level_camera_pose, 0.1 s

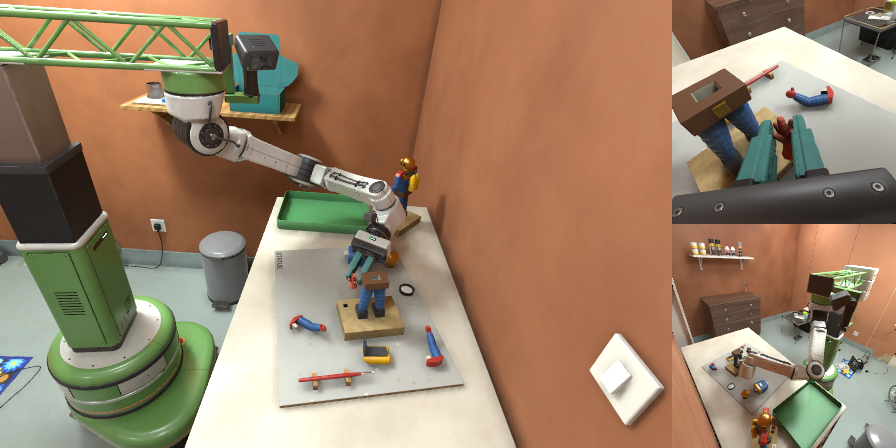R 86 590 692, -44 42 -79, -88 -4 47, 20. Base. Camera 699, 3 53 85, 100 -6 0
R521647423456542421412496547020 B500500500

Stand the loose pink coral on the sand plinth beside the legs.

R518649420450530419415502553000
